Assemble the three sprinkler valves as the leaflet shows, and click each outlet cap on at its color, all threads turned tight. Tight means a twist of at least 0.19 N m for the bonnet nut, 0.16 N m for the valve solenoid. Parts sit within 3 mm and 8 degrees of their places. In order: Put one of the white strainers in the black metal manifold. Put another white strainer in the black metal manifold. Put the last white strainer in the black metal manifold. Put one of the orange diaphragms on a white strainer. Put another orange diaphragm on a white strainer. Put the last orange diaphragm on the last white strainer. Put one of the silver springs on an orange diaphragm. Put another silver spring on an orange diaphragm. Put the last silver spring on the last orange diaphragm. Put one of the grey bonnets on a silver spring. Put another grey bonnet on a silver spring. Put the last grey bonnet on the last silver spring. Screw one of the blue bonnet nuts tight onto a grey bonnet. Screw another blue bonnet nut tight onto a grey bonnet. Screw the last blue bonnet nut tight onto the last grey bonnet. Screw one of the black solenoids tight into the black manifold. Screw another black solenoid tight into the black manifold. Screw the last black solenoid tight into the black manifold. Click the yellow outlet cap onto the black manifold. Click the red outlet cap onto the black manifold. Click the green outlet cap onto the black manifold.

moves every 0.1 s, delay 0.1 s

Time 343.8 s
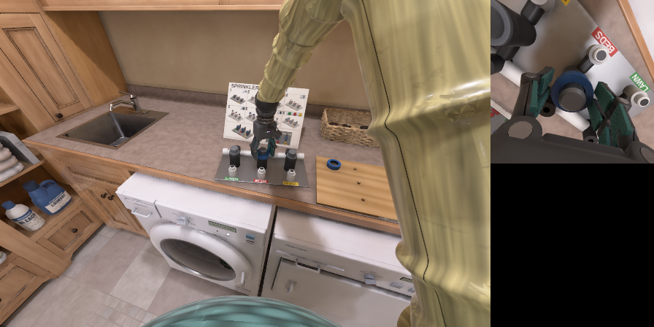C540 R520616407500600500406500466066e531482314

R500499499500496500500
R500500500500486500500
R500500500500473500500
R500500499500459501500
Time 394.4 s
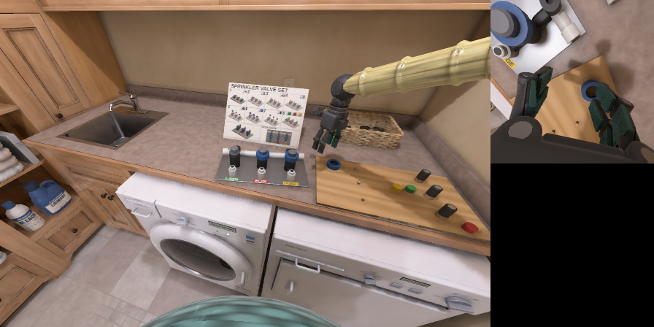C540 R585606405500600499577500564070e633505304

R513504501501458500500e519519497
R513503501500458500500e518519497
R513504501500458500500e517519498
R512506501500459500500e516518497
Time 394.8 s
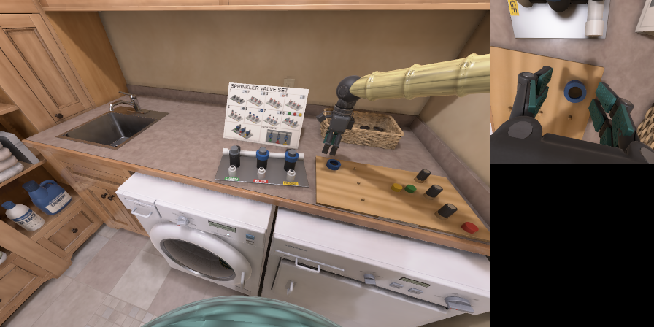C540 R590607406500600500532500595070e639511303

R512507500500462500500e514517498
R510508500500466500500e512515498
R508509500500471500500e510514499
R506511500500477500500
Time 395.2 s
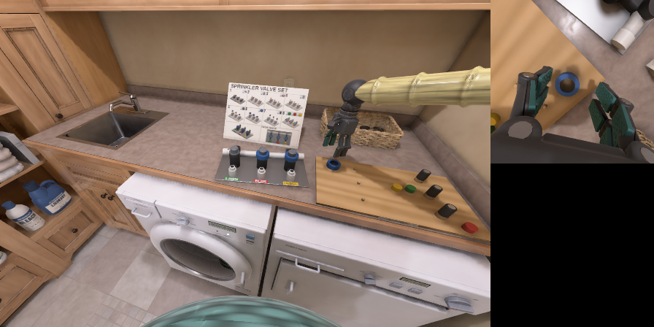C540 R596610406500600500475500597070e645519302

R505512501500482500500
R502510500500489500500
R500507500
R500504500501499500500
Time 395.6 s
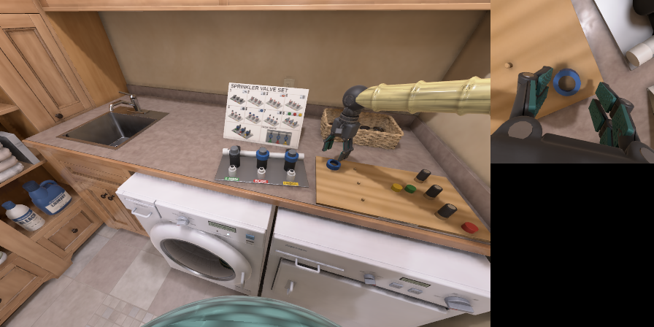C540 R598615406500600499449501586070e647523302

hold
R500499499500500500500
R499499499
hold
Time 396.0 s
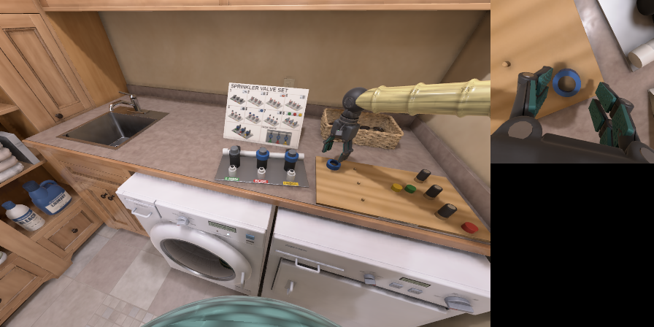C540 R598616406500600500448500586070e647523302

R499500500e491487501
R499500500e481473502
Re476468503
Re474469503
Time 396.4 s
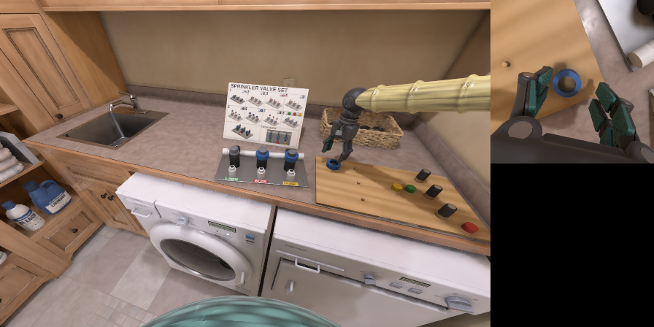C540 R598617406500600500448500586070e641514303

Re473470503
Re472472504
Re470473504
Re469475505
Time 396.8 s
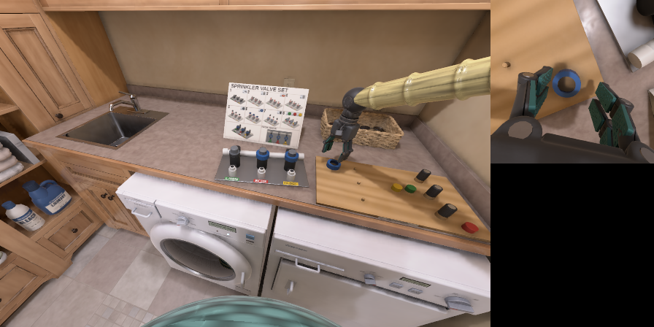C540 R598616406500600500449500586070e629502305

R499499500e467476506
Re466478507
R499500500e466480506
Re466482507
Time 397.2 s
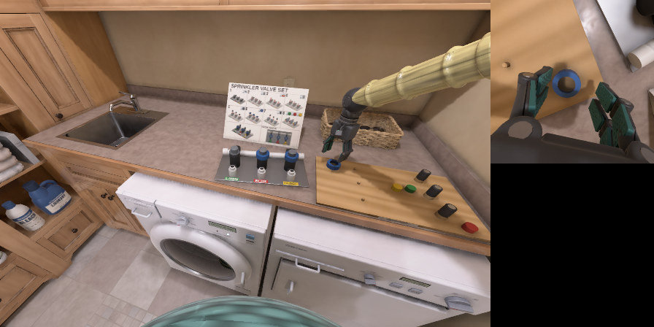C540 R598616406500600500449500586070e615492307

Re466484507
Re465486507
Re465488507
R500500500e465490507
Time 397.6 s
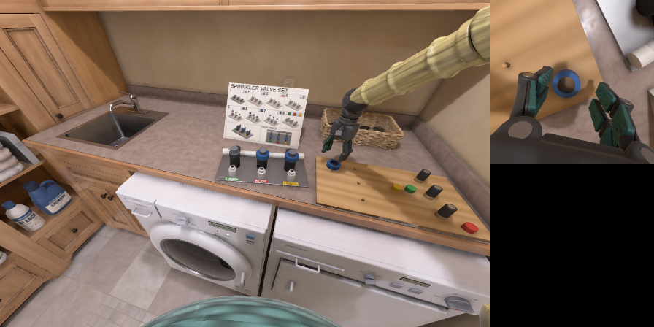C540 R598616406500600500449500586070e604488309

Re475494506
hold
hold
hold
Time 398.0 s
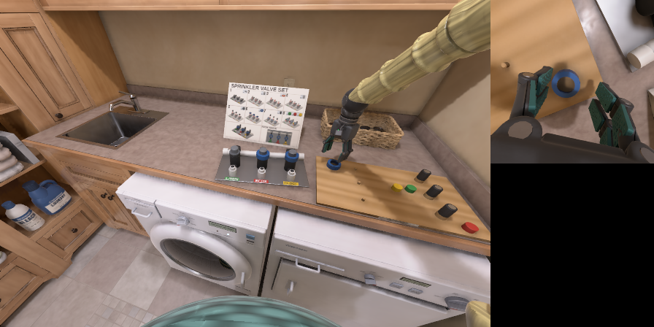C540 R598616406500600500449500586070e594485311

R500496500500499500500
R500494500500496500500
R502498500500491500500
R504506500500487500500
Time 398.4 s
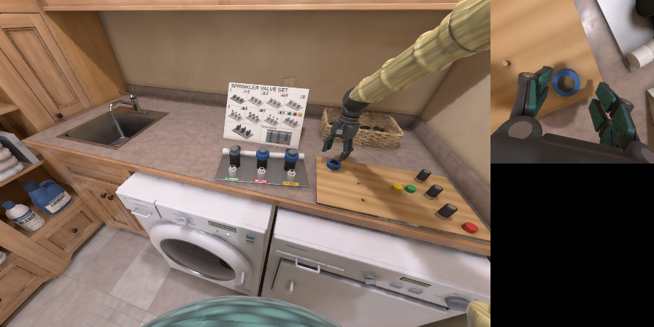C540 R599615406500600500446500584070e595484311

R506511500500483500500
R506512500500482500500
R504512500500485500500
R503511500500489500500
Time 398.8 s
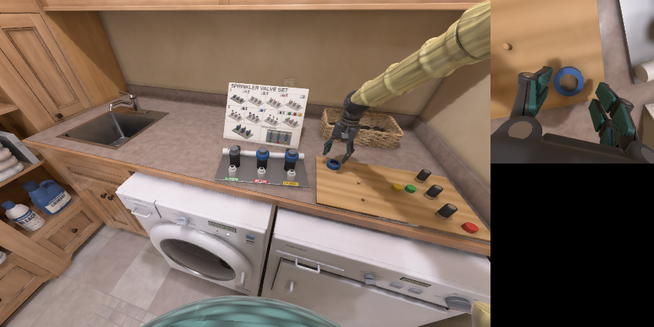C540 R601619406500600500426500567070e603489311

R501509500500494500500
R500507500500497500500
hold
hold
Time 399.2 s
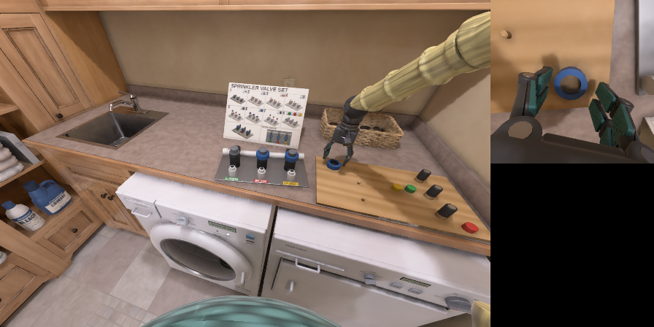C540 R602623406500600499421501561070e604491312

hold
R501505499e499501502
R502511499e500504504
R502514499e501506505
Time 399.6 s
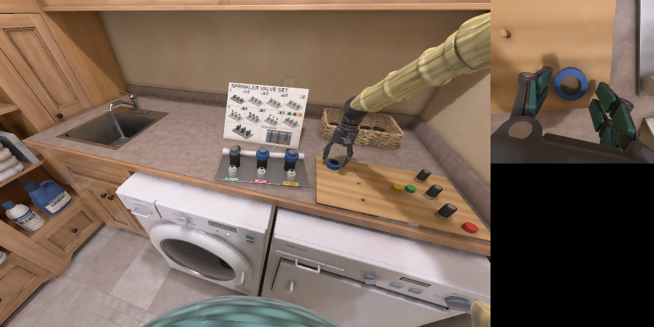C540 R602624406500600500421500561070e604491313

R501514500e501506505
R500511499e500505505
R499508499e500503503
R499503500501500500500e500501501
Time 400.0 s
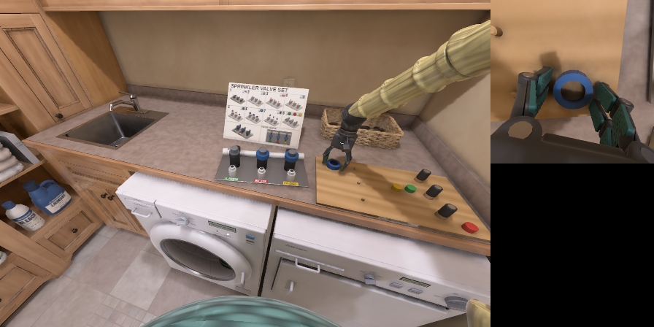C540 R603630406500600499421501561070e604494316

hold
hold
R499500500500500500460
R499500500500500500460
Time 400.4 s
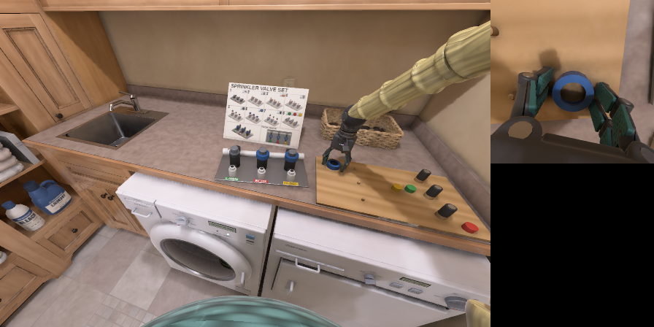C540 R602631406500600500421500561070e604494316

R500499500500500500460
R500499499500500500490
R500500499500500500490
R499500500500500500490
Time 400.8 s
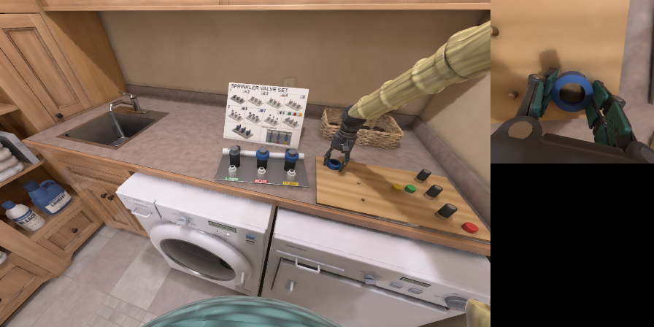C540 R602631406500600500421500561055e605494315

hold
hold
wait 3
R500492500
R500485500
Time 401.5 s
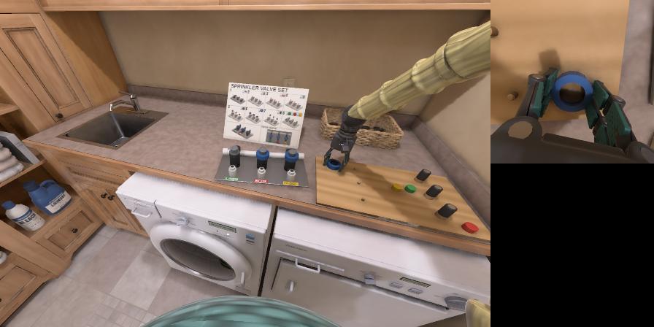C540 R602631406500600500421500561055e605494316

R500482500
R498484499
R492485500500497500500
R485484501500494500500
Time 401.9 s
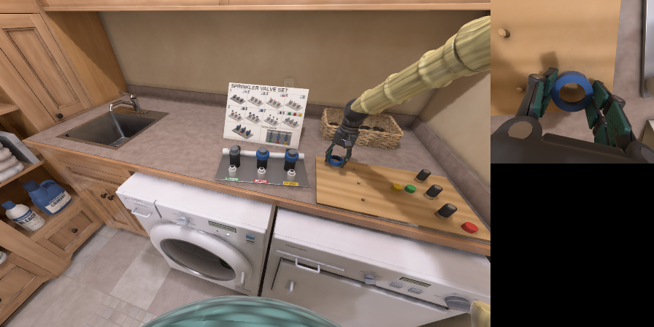C540 R602624406500600500421500561055e605491313

R473481501500489500500
R463478501499485500500
R456475501500482500500e485489496
R454475501500481500500
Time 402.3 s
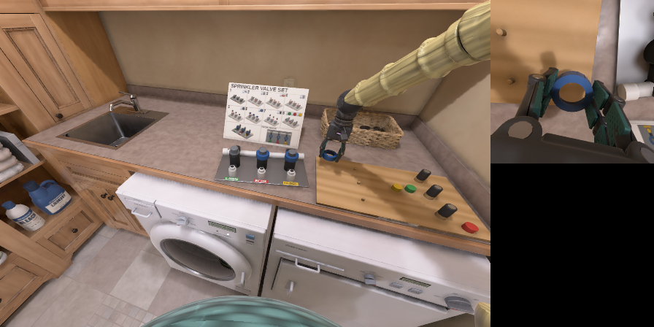C540 R589615407500600500411500545055e600486310

R452476501500481500500
R451478502500480501500
R450480502500480501500
R449483502500480501500
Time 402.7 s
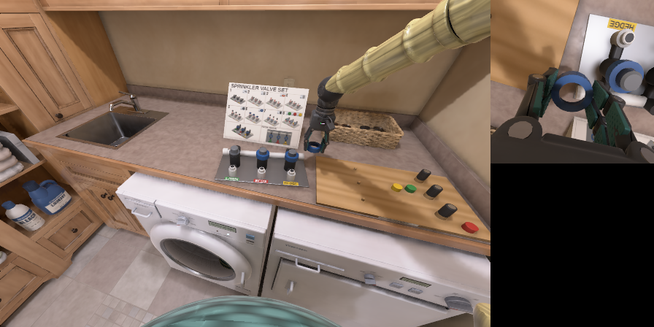C540 R568605407500600500401500516055e594483309

R448487503500480500500
R447493503499480500500e489506512
R447498503500482501500e494511515
R448502503500483501500e499516518
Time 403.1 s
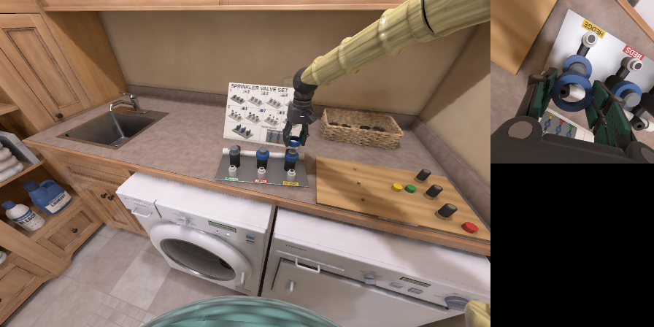C540 R549600409501600500401501490055e589484313

R447502502500483501500e497518520
R447502501500484501500e487515518
R446502501500484501500e486516519
R446502500500484500500e488519521
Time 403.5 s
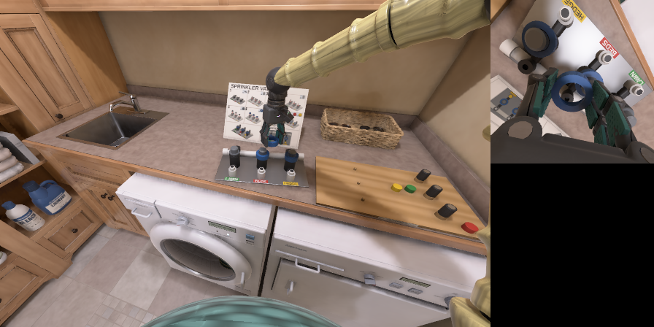C540 R523601410500600500407500463055e584492322

R450502501501485500500e483516519
R453503501500486501500e483517518
R457502500500488501500e489520518
R463503500500490501500e488516515
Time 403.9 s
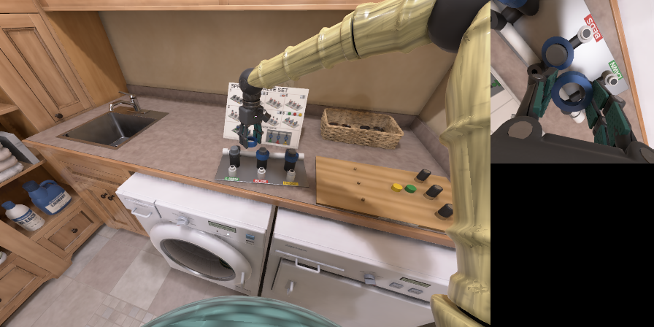C540 R501602410500600500418500443055e577500331

R472504500500492501500e486510510
R478503500500493500500e487507507
R486505499501496500500
R493504500
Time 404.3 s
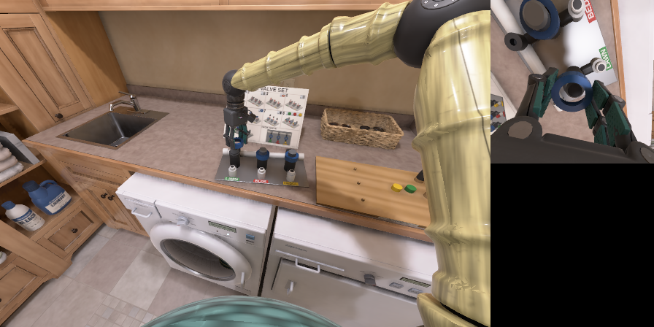C540 R491604410500600499425500434055e572503334

R498503500
R500501500500499500500
hold
R500499500500500500500
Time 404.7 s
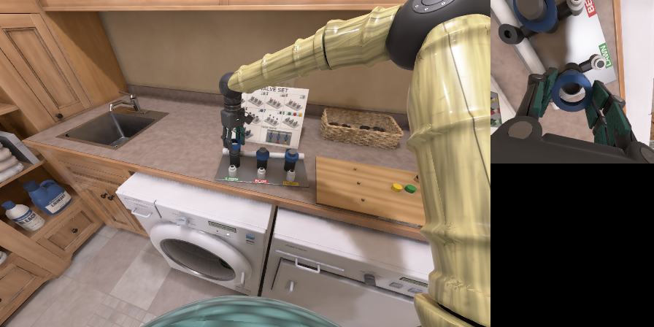C540 R489605410500600500426500433055e571504335

hold
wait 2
R500500500
hold
hold
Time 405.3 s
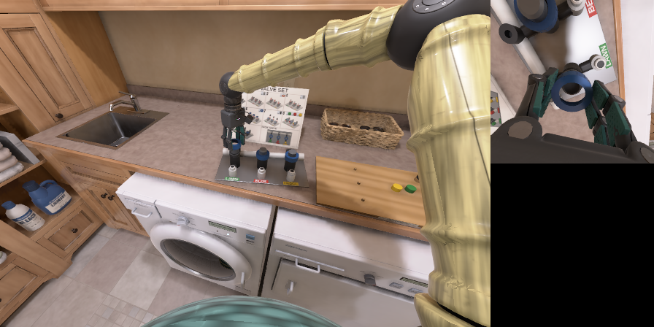C540 R489605410500600500426500433055e571504335

R500505500
R500510500
R500513501
R500514501
R500514500
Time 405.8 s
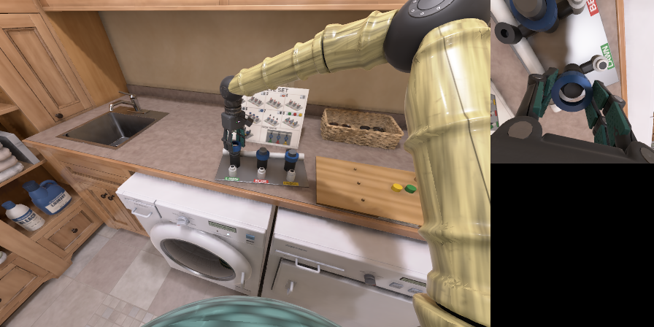C540 R489609411500600500426500433055e571505336

R500513499
R500510499
R499506500
R499504500
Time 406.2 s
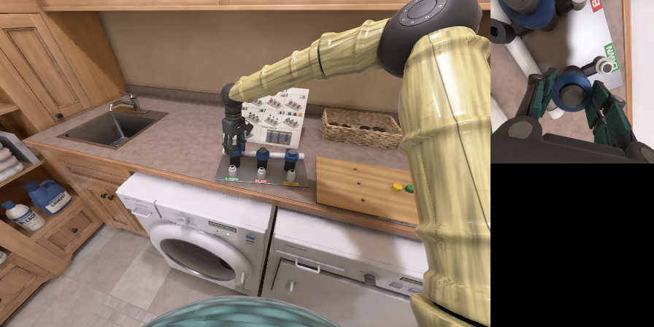C540 R489614411500600500426500433055e571507337

hold
hold
R499502499
R498500499
R498502499
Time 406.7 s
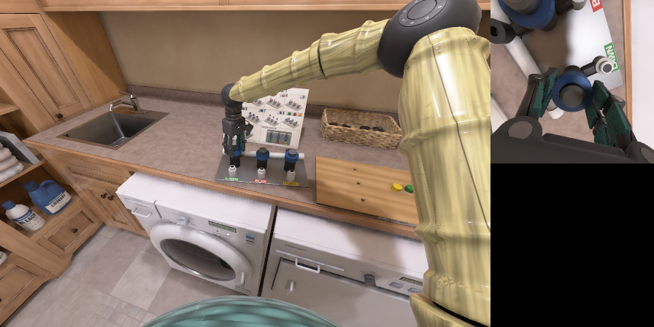C540 R489614411500600500426500433055e571507337

R499504499
hold
hold
R499502500500511500500
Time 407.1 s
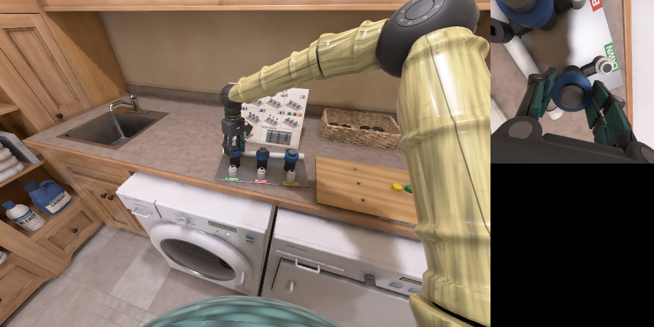C540 R489614411500600500426500433055e570507337

R499502500500524500500
R499502500500537500500
R499502500500548500500
R499503500499553500500
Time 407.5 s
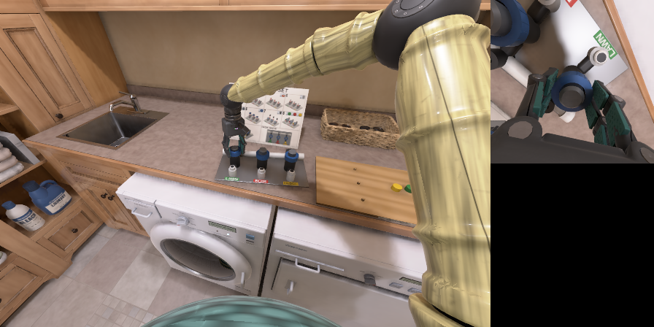C540 R489614411500600500402500478055e563502334

R499503500499553500500
R499503500500553500500
R499503500500554500500
R499503500500553500500
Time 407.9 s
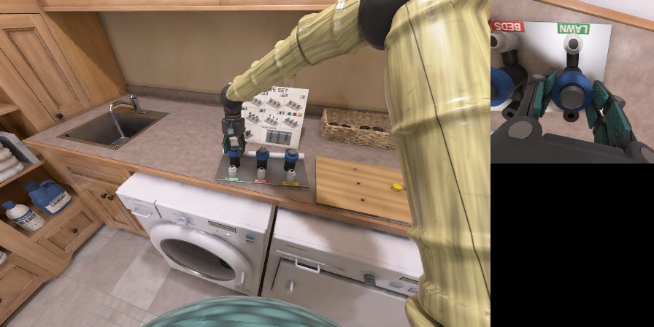C540 R489614411500600500411500546055e554496331

R499503500499553500500
R499503500499553500500
R499503500499553499500
R499503500499554499500
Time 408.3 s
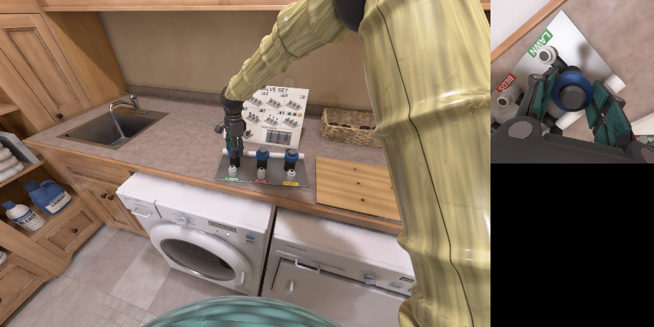C540 R489614411499600500471499596055e541491325

R499504500499553499500
R499503500499550499500e473500492
R499503500499548499500e488502498
R499503500499547500500e497503502
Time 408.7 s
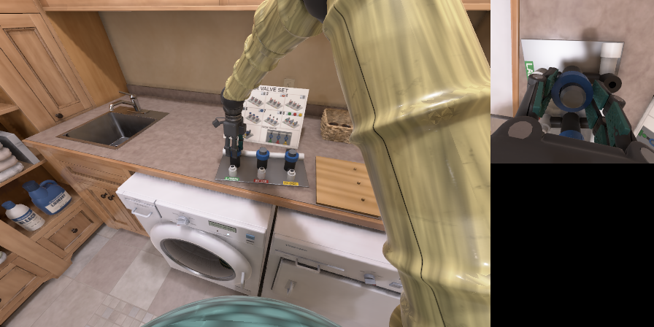C540 R489614411500600501545499589055e528488320

R499503500499546500500e499503503
R499503501499546500500e499503503
R498503501499547500500e500503503
R498503501499547500500e501503504
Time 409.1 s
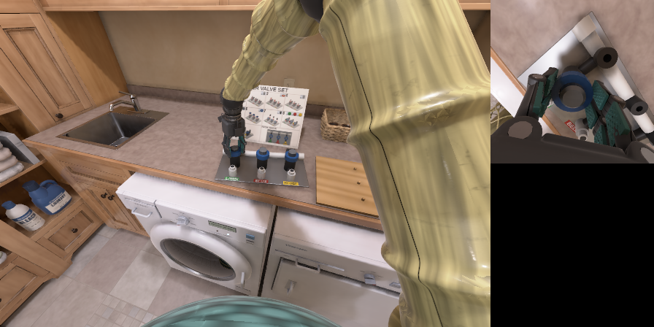C540 R489614411500600501595499531055e527488320

R498503501499546501500e502502503
R499503501499546501500e502502503
R499503501499546501500e498502501
R498503501499546501500e497502501
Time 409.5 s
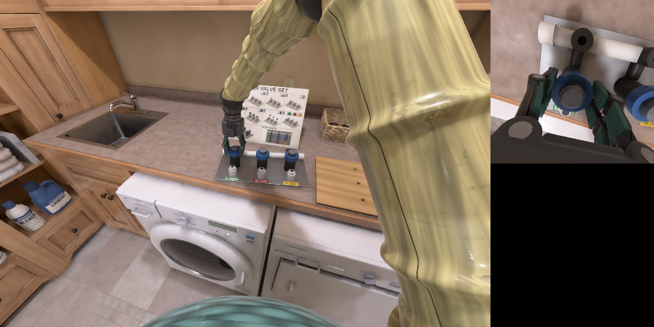C540 R489615411500600500593500464055e526488320

R498503501500547500500e500502502
R498503501500547500500e503502503
R498503501500546501500e503502503
R498503501500546500500e501502502
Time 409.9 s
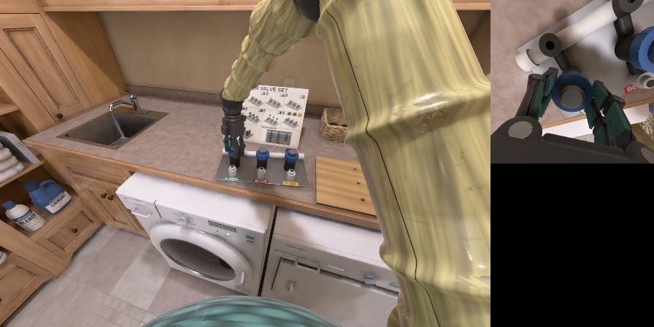C540 R489615411500600500548500413055e526488320

R498503501500546500500e501502502
R498503501500547501500e501502502
R498503501500547500500e500502502
R498503501500546500500e500502502
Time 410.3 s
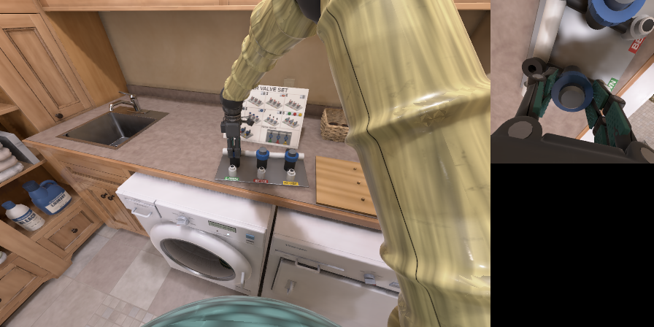C540 R489614411500600500490500401055e526488320

R498503501500546501500e501502503
R498503501500543500500e502502503
R498503501500534500500e501502503
R498503501500523501500e502501502
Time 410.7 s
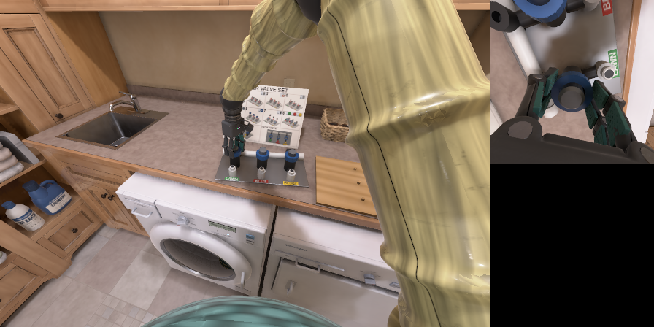C540 R489615411501600500428501430055e527489320

R498503501500512501500
hold
hold
R498503501500500501511
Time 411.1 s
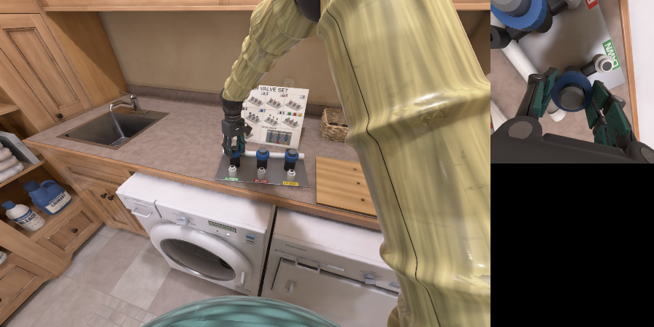C540 R489615411500600500421500438055e526489320

hold
hold
hold
R501499500500499500500
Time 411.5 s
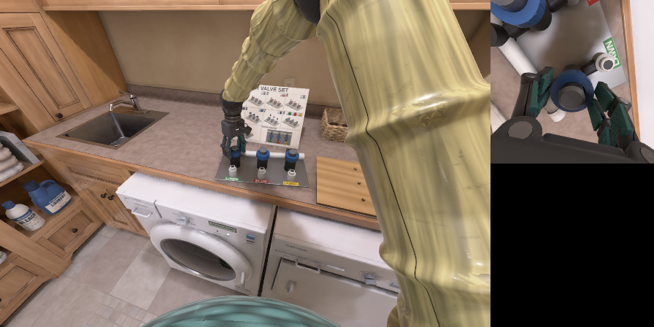C540 R488616411500600500421500438066e527489320

R501499500500491500500
R500500500500479500500
R500500499500465500500e526503510
R501500499500453500500
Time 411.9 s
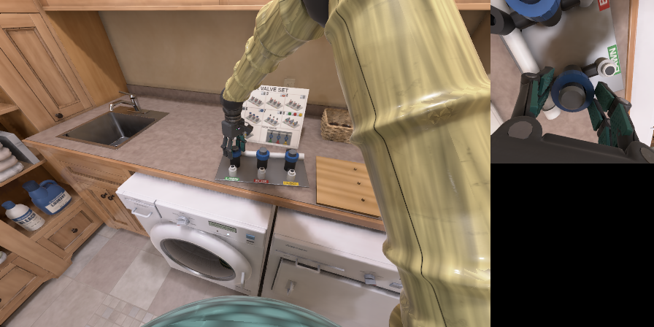C540 R489616411500600500444500417066e533490322

R500499500500447501500
R499500500500446501500e537511515
R500499500500446500500
R501500500500445500500e534515514
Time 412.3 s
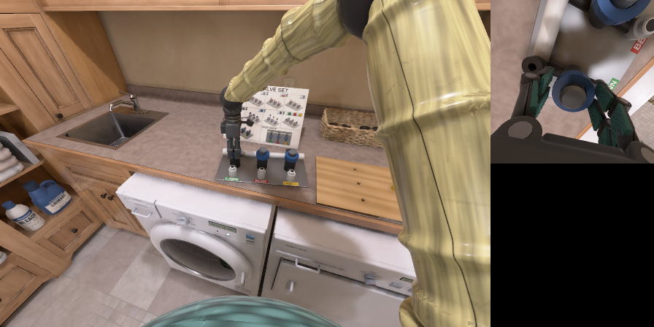C540 R488616411500600500511500401066e544492327

R500500500500445501500
R500500500500446501500e532518513
R500500500500446500500
R500500499500446500500e528519512
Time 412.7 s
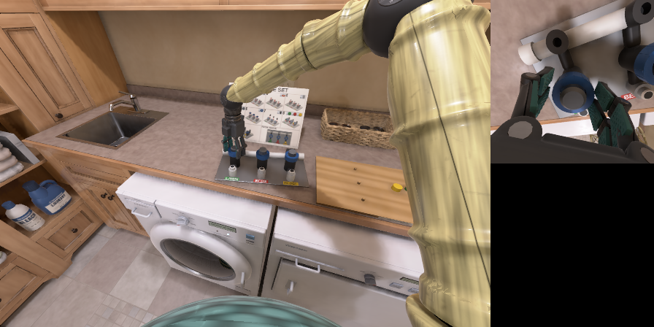C540 R489615411500600500580500440066e558499333

R499499499500446501500
R500500500500446501500e525521511
R501500500500446500500
R500500500501446500500e521522510
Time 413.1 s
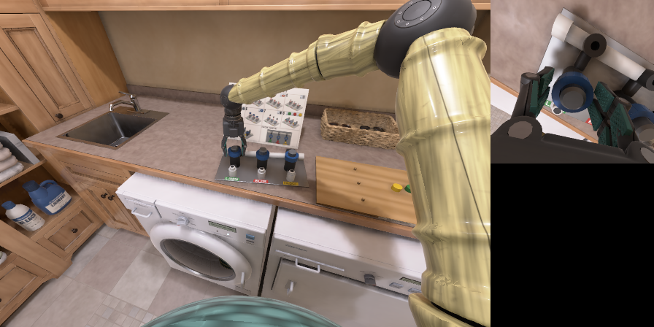C540 R489615411500600500596500528066e571510338

R499500500500445501500
R500500500500445501500
R500500500500446500500e515521508
R500500499501446500500
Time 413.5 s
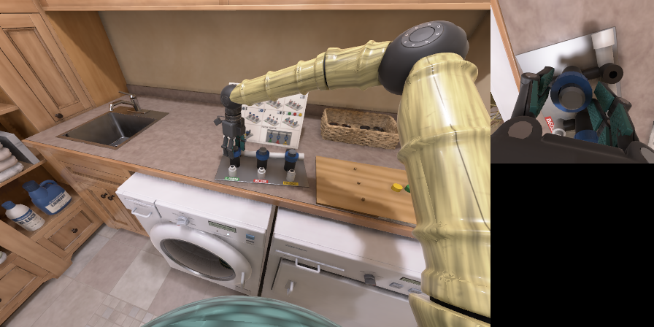C540 R489615411500600500553500584066e577516341

R500501499500446500500e513520507
R500500500500446500500
R500500500500456500500e509516505
R499500500500468501500
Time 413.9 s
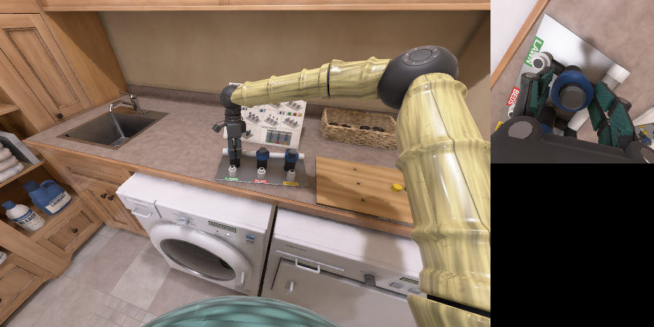C540 R489616411500600500477500597066e583525344

R500500499500482500500
hold
hold
R499500500500501500460
